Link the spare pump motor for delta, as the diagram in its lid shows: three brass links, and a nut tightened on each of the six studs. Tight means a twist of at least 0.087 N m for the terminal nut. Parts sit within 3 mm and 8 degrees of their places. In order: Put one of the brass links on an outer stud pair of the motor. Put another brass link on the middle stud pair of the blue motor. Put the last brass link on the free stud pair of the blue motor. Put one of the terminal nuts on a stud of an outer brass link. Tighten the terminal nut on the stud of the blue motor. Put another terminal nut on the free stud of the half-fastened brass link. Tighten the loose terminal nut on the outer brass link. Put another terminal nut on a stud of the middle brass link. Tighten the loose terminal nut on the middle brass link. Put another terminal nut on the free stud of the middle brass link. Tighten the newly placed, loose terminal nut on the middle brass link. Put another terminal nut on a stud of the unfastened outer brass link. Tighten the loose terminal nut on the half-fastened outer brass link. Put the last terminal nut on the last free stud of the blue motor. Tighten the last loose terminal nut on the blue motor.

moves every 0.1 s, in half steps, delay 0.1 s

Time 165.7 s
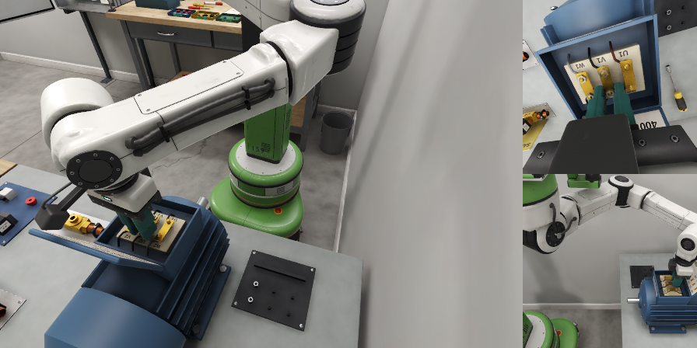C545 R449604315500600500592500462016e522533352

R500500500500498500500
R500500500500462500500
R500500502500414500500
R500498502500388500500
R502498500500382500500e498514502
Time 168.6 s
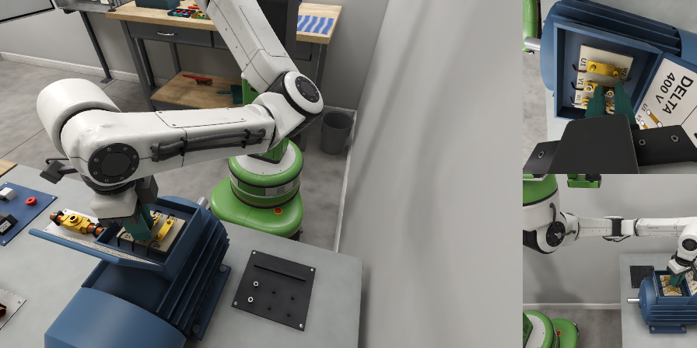C545 R449604316500600500514500401016e514569362

hold
hold
R500500500500500500484
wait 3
R500498502
hold
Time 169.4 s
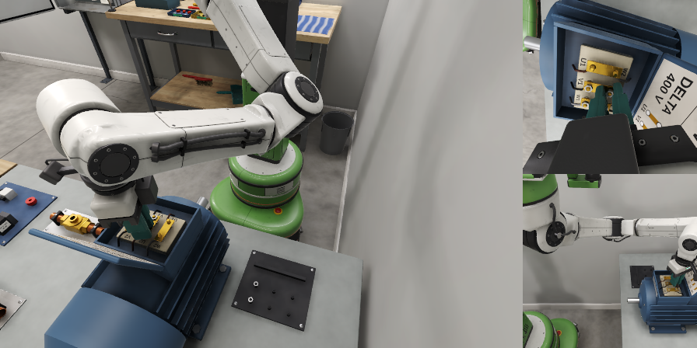C545 R449604316500600500513500401009e514569362

R498498500500518500500e515470489
R498498500500564500500e535424476
R500498500500602500500e533420476
R500498500500616500500
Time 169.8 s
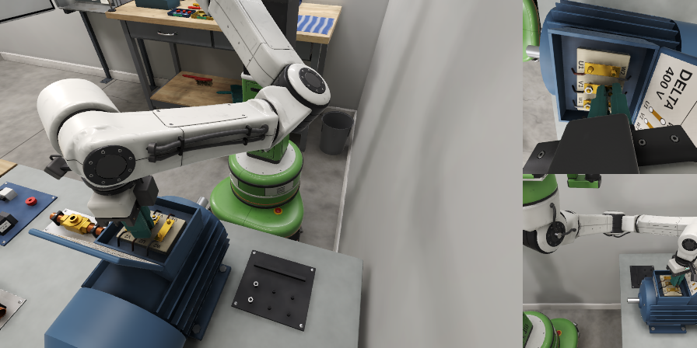C545 R449604316500600500483500401009e518558358

R500498500500618500500e511462489
R500498500500618500500
R500498500500620500500e510466491
R500498502500620500500
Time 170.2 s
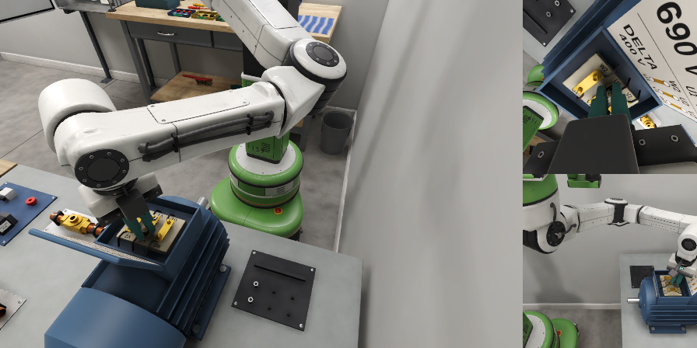C545 R449604316500600500414500449009e520551356

R500498502500618500500e506472494
R500498502500618500500
R500498502500618500500e506470494
R500498502500620500500
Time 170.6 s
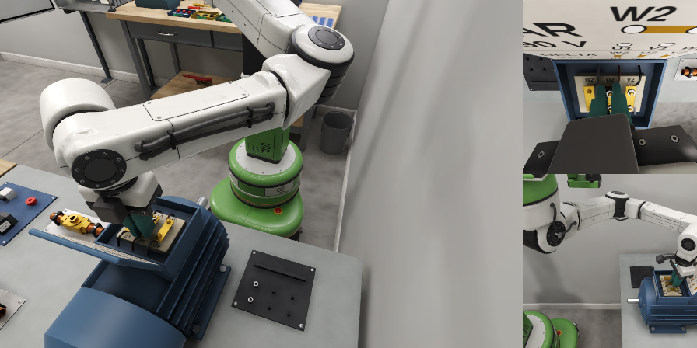C545 R449604316500600500406500533009e521545355

R500498502500618500500
R500498500500616500500
R500498500500614500500
R502498500500616500500
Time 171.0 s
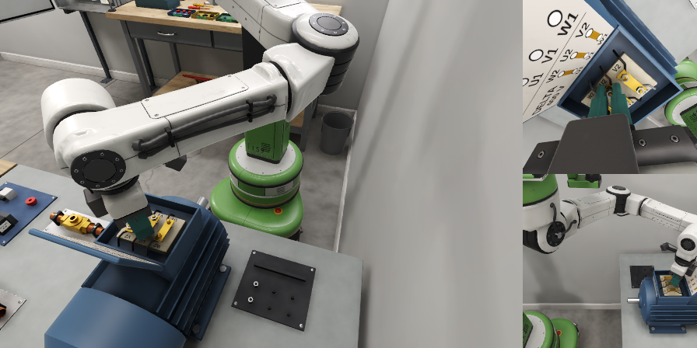C545 R449605316500600500464500593009e522541354

R502498500500618500500
R502498500500618500500e500476494
R500498500500618500500
R500498500498620498500
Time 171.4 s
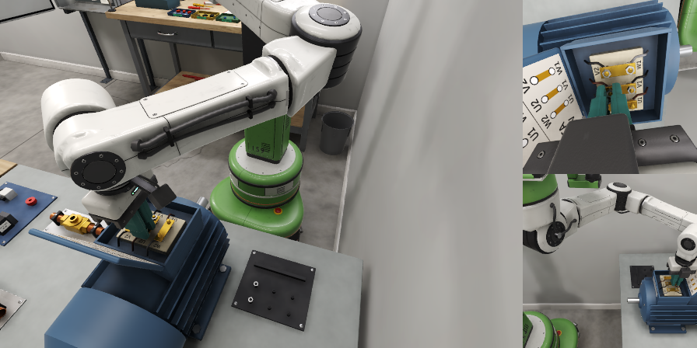C545 R449605316500600501556500583009e522537353

R500498500498620500500
R500498500500618500500e498478494
R500498500500618500500
R500498500500618500500e498496498
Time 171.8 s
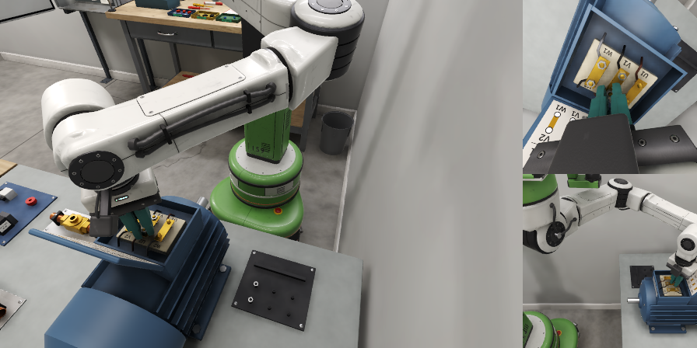C545 R449605316500600500598500521009e522534352

R500498500500604500500
R500498500500562500500
hold
hold
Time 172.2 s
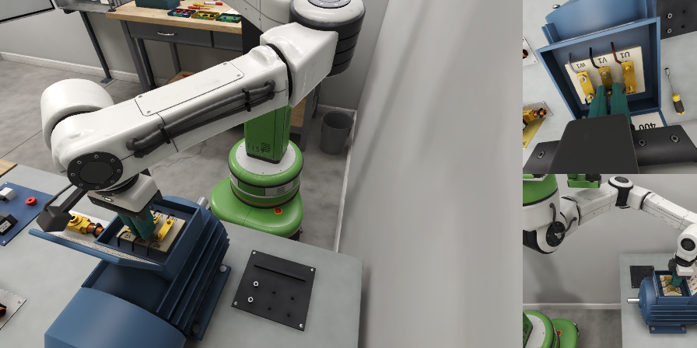C545 R449605316500600500592500462009e522534352

R500496500500500500510
R500496500500500500507
hold
hold
R500500500500498500500
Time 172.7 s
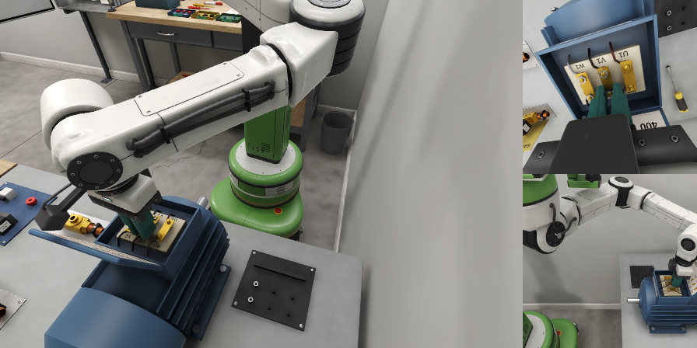C545 R449604316500600500592500462016e522534352

R500500500500466500500
R500500500500418500500
R500500502500390500500e502514504
R502500502500382500500
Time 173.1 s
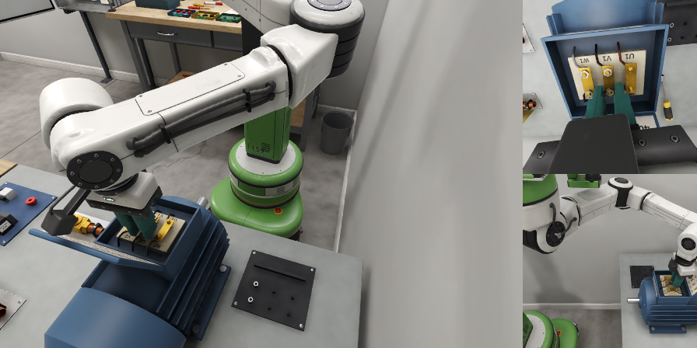C545 R449604315500600500600500500016e522536353

R500498500500382500500
R500500500500382500500e500514504
R500500500500380498500
R500500502500380498500
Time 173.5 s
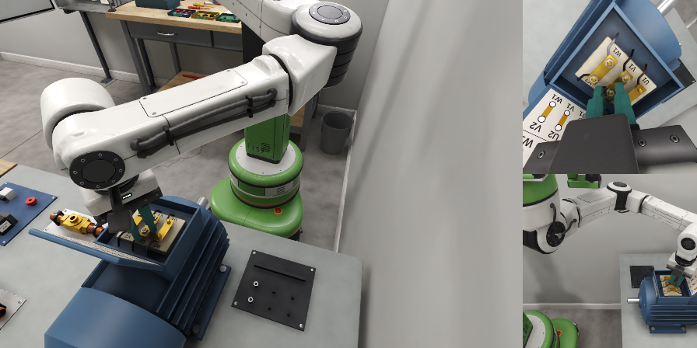C545 R449604316500600500556500583016e522540354

R500500502500382500500
R502500500500382500500e500522506
R500498500500382500500
R498500500500382500500
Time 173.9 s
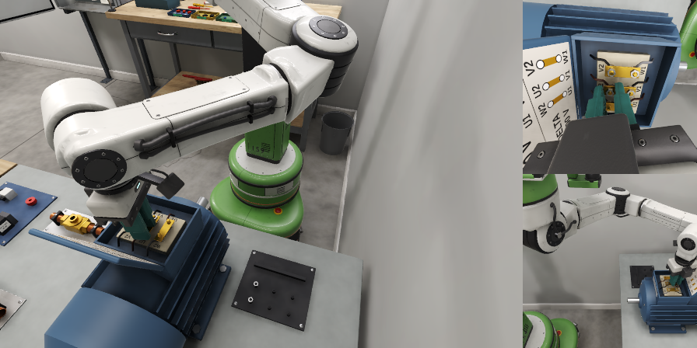C545 R449604316500600500484500599016e522545355

R498500502500380500500e496524506
R500500502500380500500
R500498500500382500500
R498500500500382500500e492530506
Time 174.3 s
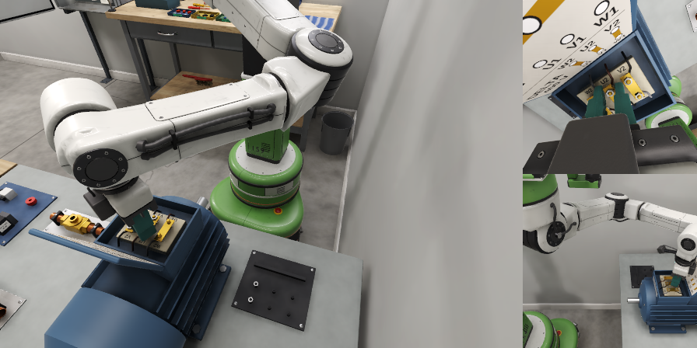C545 R449604316500600500414500551016e521551357

R498500500500382500500
R500500502500382500500
R500498500500380500500e488530509
R500498500500380500500
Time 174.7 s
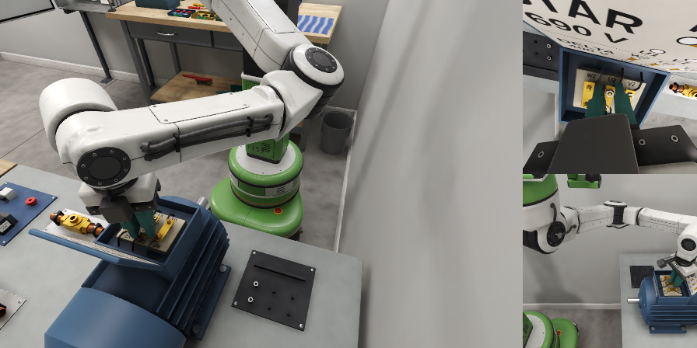C545 R449604316500600500406500467016e519558358

R500500500500382500500
R500500500500382500500e484534509
R500500500500382500500
R500500500500382500500e482534509
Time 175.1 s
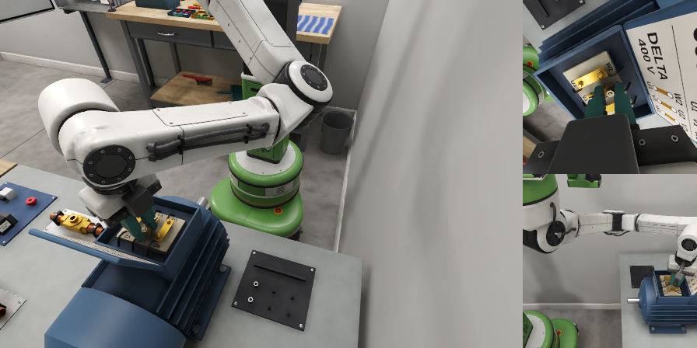C545 R449604316500600500465500406016e515566361

R500500500500416500500
R500498500500462500500
hold
hold
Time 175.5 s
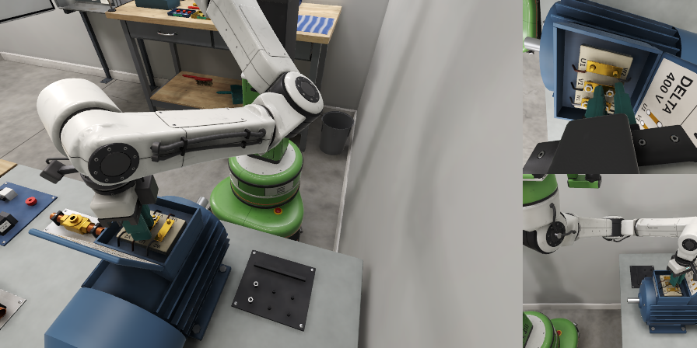C545 R449604316500600500514500401016e514569362

hold
hold
R500500500500500500484
hold
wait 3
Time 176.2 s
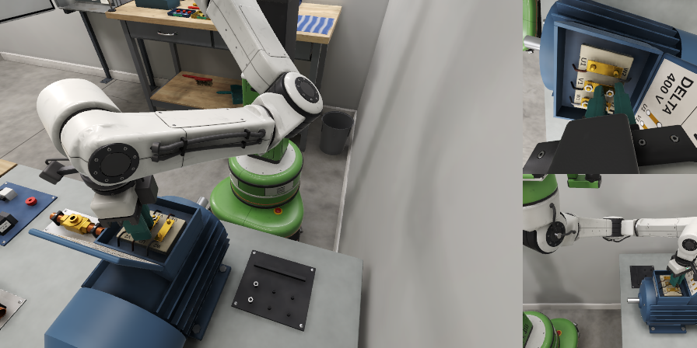C545 R449604316500600500514500401009e513569362

hold
R500498500500516500500e510480493
R498498500500560500500e535422476
R500498500500598500500e542392467
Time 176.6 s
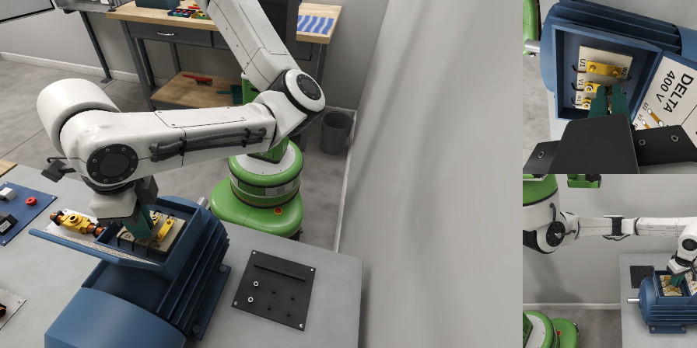C545 R449604316500600500495500400009e517562360

R500498500500614500500
R500498500498618498500e513452487
R500498500498620500500
R500498500500620500500
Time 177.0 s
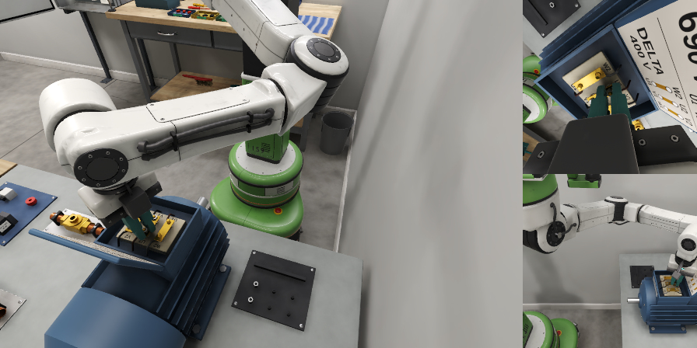C545 R449604316500600500421500438009e521550356

R500498500500620500500e506468492
R500498500500618500500
R500498500500618500500
R500498500500618500500e504472494
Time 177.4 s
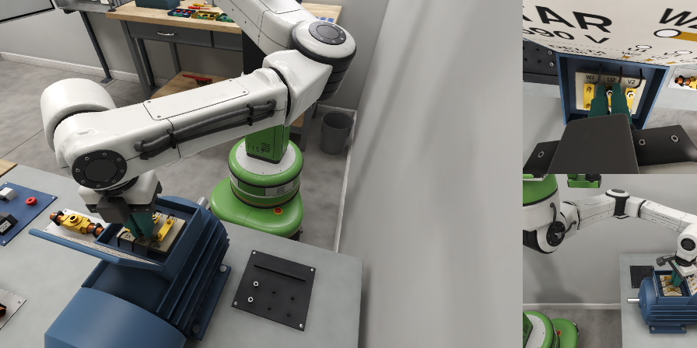C545 R449604316500600500402500521009e521544355

R500498500500616500500e502484496
R500498500500614500500
R500498500500616500500
R500498500498618500500
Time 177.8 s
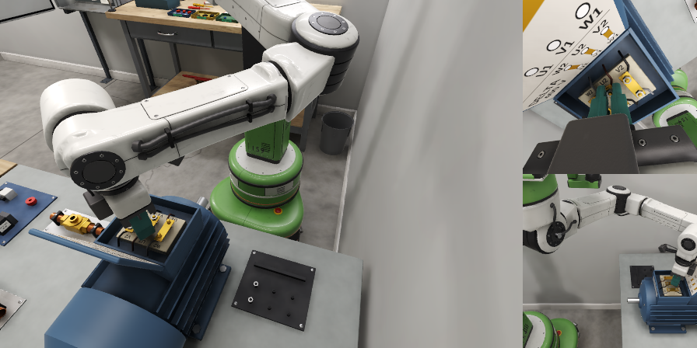C545 R449605316500600500461500592009e522541354

R500498500498618500500e502476496
R500498500500618500500
R500498500500620500500
R500498500500620500500e502478496
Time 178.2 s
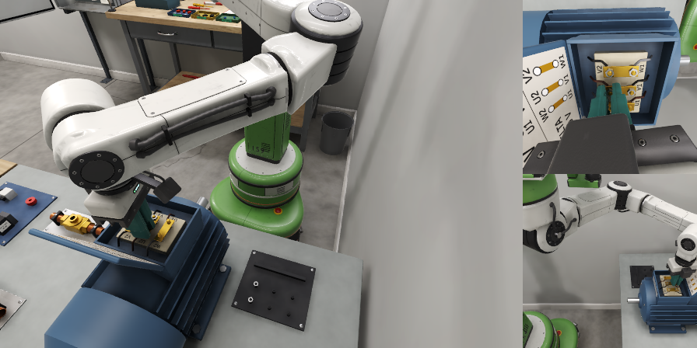C545 R449605316500600500535500594009e522537353

R500498500500618500500
R500498500500618500500
R500498500500620500500
R500498500500620500500e500510502
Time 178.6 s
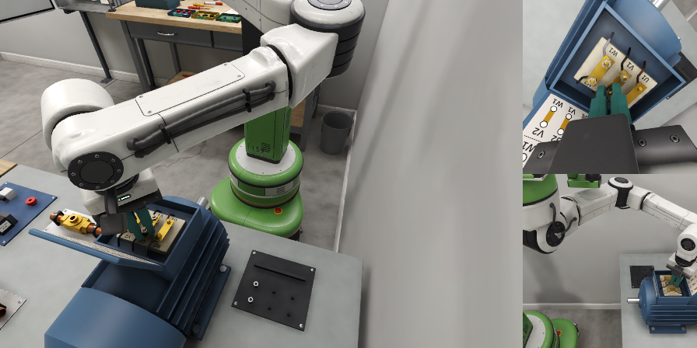C545 R449605316500600500594500533009e522534352

R500498500500618500500
R500498500500608500500
R500498500500566500500
hold
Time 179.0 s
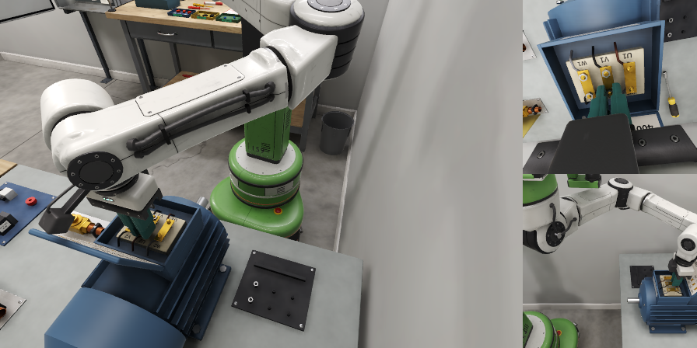C545 R449605316500600500593500462009e522535353

hold
R500498500500500500510
R500498500500500500507
hold
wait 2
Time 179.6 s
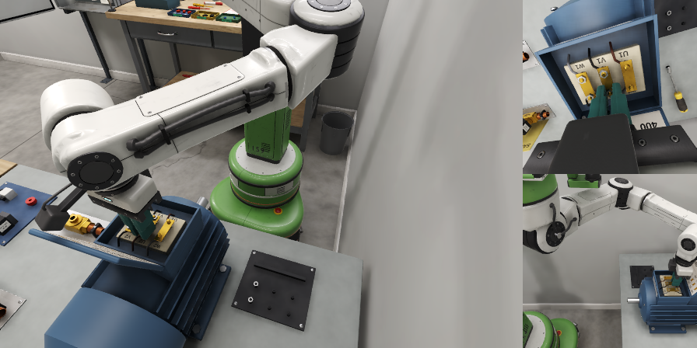C545 R449604316500600500592500462016e522535353

hold
hold
R500498500500470500500
R500498500500424500500e498506500
R500500502500392500500
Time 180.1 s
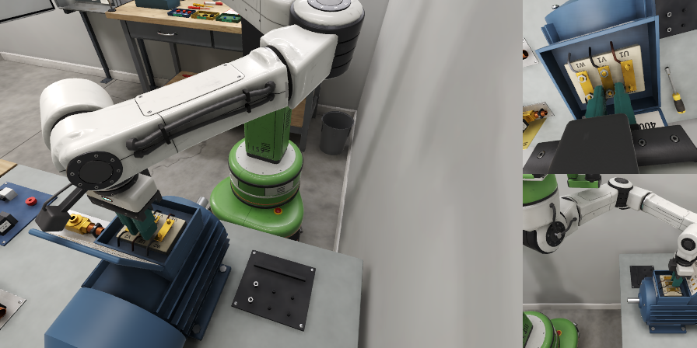C545 R449604315500600500599500487016e522536353

R500500502500382500500
R500500502500380500500e500516504
R502500500500382500500
R500500500500382500500
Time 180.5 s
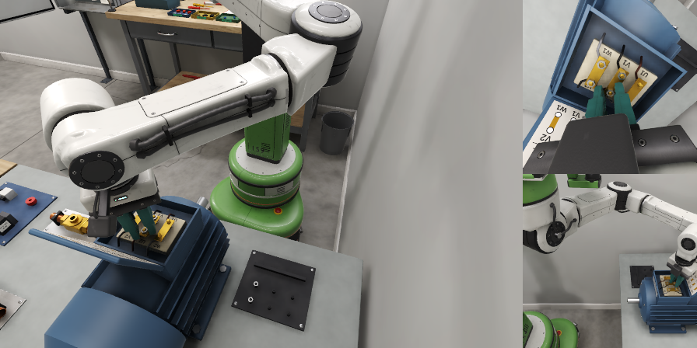C545 R449604316500600500581500559016e522539354

R500500500500380500500e498520504
R500498502500380498500
R500498502500382498500
R500500500500382500500
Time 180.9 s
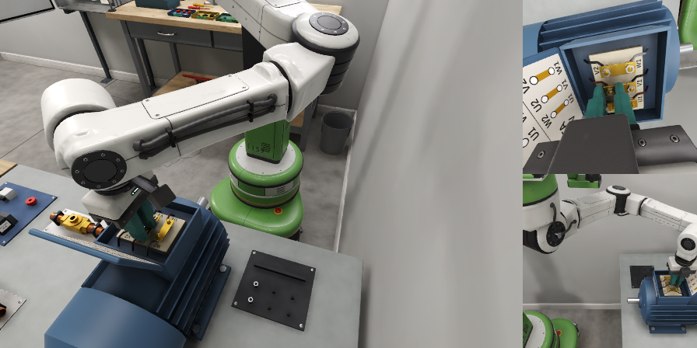C545 R449604316500600500496500600016e521544355

R500500500500382500500e496524506
R500498500500382500500
R498500502500382500500
R498500502500380500500e494528506
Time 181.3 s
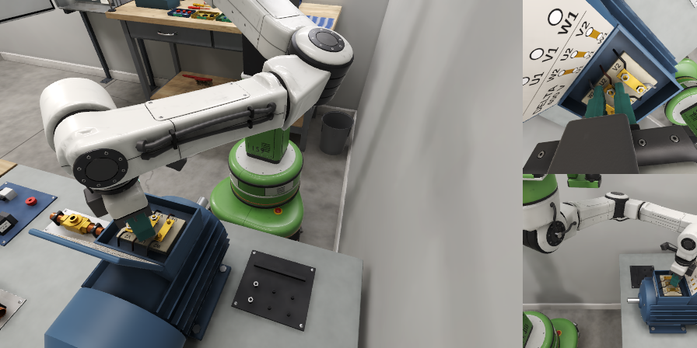C545 R449604316500600500429500570016e521551357

R500500500500380500500
R500498500500382500500
R498500500500382500500e488530507
R498500500500382500500
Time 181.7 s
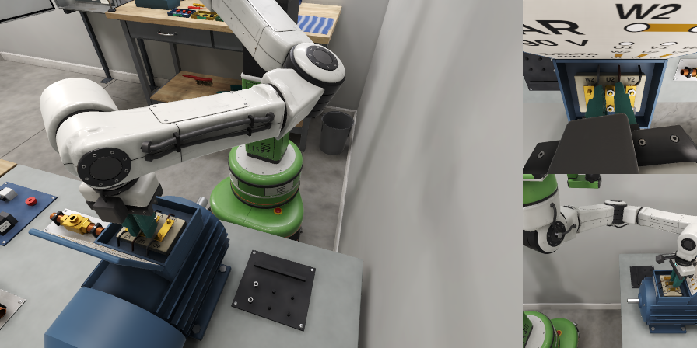C545 R449604316500600500401500490016e519557358

R500500500500382500500
R500498500500380500500e484534509
R500498500500380500500
R500500500500382500500e482534509
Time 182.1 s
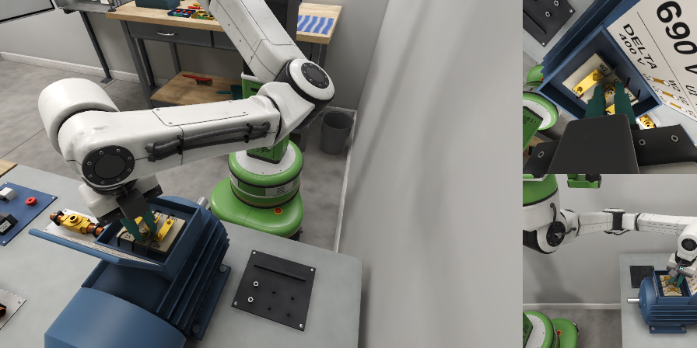C545 R449604316500600500453500412016e516565360

R500500500500382500500
R500500500500412498500
R500500502500458498500
R500500500500490500500
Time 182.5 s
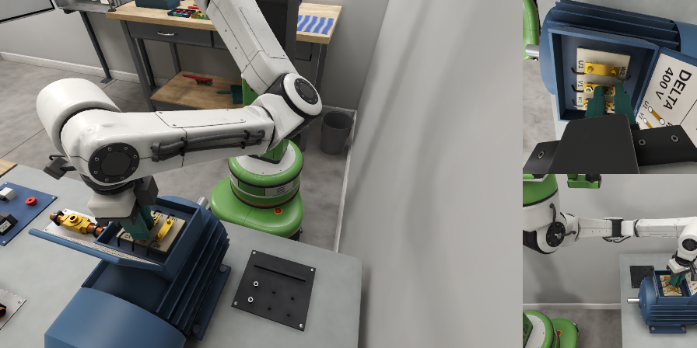C545 R449604316500600500513500401016e512571362

hold
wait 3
R500500502
hold
hold
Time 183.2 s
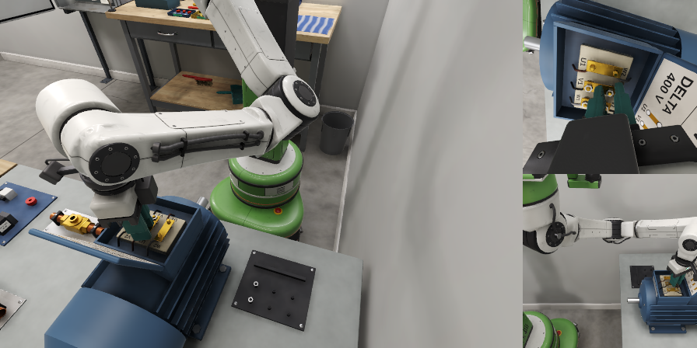C545 R449604316500600500513500401016e512571362

R498500500500500500484
hold
hold
hold
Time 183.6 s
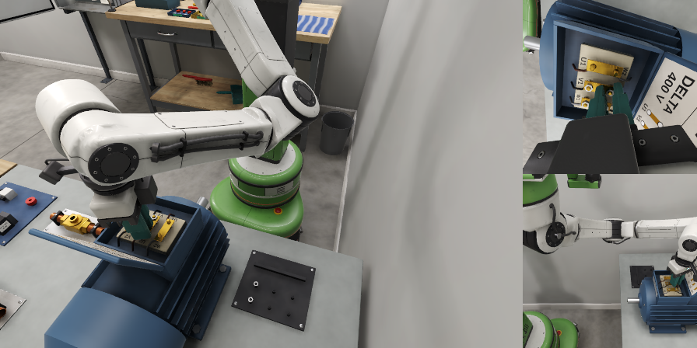C545 R448605316500600500513500401009e512571362

hold
R500498500500530500500e521460489
R500498500500574500500e544406471
R500498502500604500500e542398469
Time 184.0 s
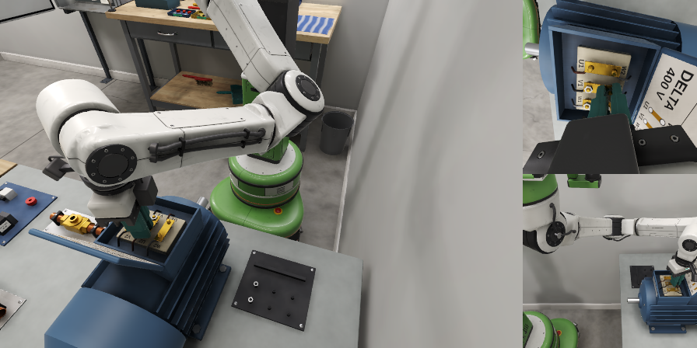C545 R448605316500600500488500401009e517562359

R502498500500612500500
R502498500500614500500e511456487
R500498500500614500500
R500498500498614500500e506468492
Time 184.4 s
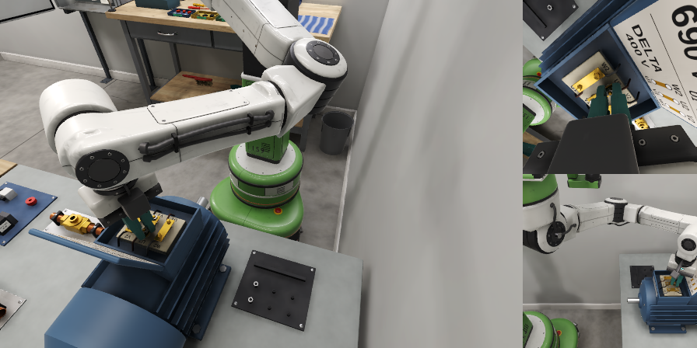C545 R449605316500600501419500442009e520551356

R500498500498614500500
R500498500500614500500e504470492
R500498500500614500500
R500498500500614500500e502472492
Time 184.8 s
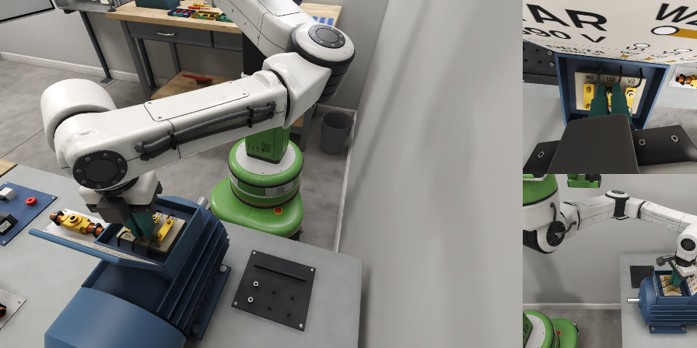C545 R449605316500600501405500531009e521545355

R500498500498614500500
R500498500498614500500e502488498
R498498500500614500500
R498498500500614500500
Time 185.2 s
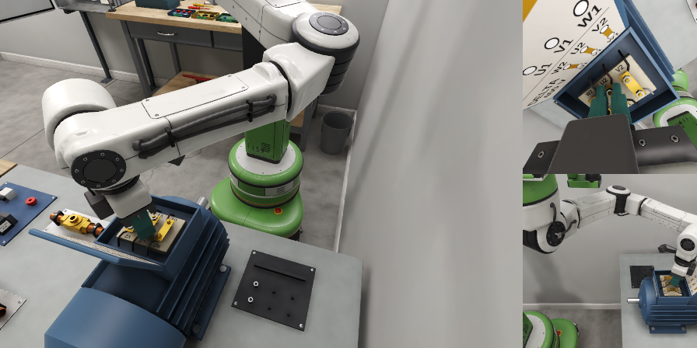C545 R449605316500600500450500587009e522542354

R498498500500614500500
R498498500500614500500e500478494
R498498500500614500500
R498498502500614502500
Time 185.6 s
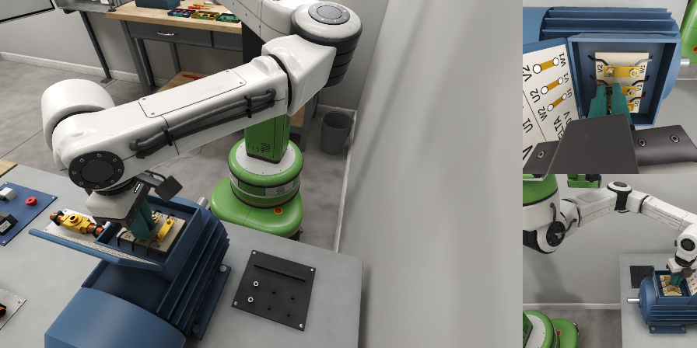C545 R449605316500600500541500591009e522538353

R498498502502614500500e498480494
R498498502502606500500
R498498502500590500500
R498498502500572502500
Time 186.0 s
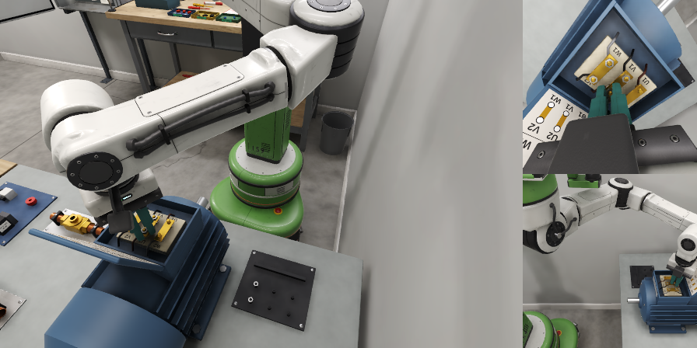C545 R449605316500600499591500542010e522535352

R498498502500558500500e500490498
R500498502500540500500
hold
hold
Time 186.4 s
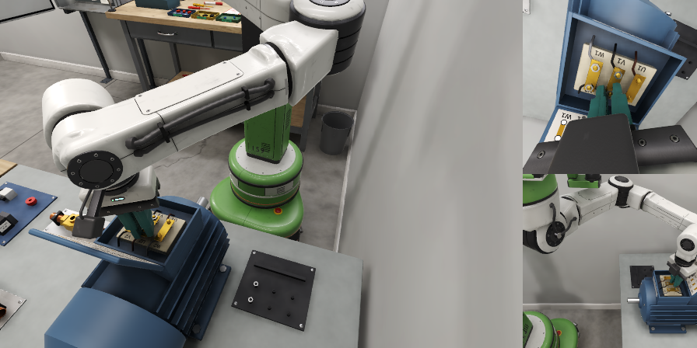C545 R449605316500600500598500520010e522534352

hold
hold
hold
R500496500
hold
hold
R502496500500500500510
R502496500500500500506
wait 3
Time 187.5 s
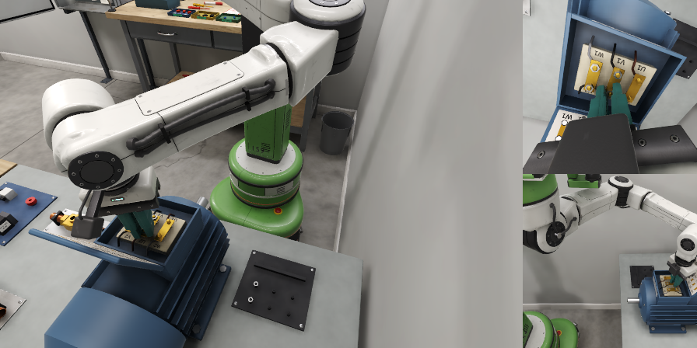C545 R449604316500600500598500521016e522534352

hold
R498498500500498500500
R498490500500490500500e500512502
R500484502500480500500e502522506
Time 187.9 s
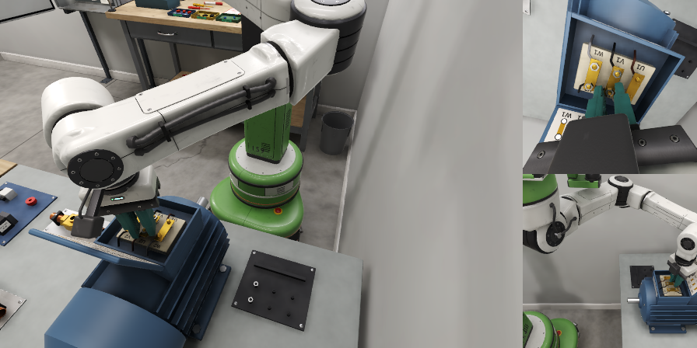C545 R449603316500600500597500525016e522534353

R502486508500476500500e504520508
R505490516500476500500e511506509
R508496526500476500500
R510498529500474500500
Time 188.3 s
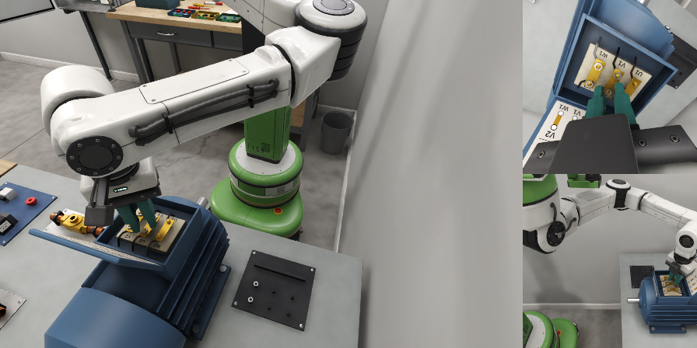C545 R450601320500600500591500542016e524537355

R508500526500474500500
R507502520500476500500
R503506510502476500500
R500510504502476500500
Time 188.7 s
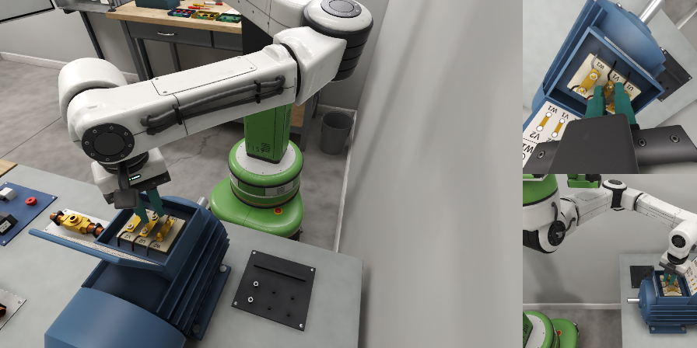C545 R451602323500600500582500557016e526539357

R500512500500476500500
R500512500500478500500
R500506500500486500500
R500502500
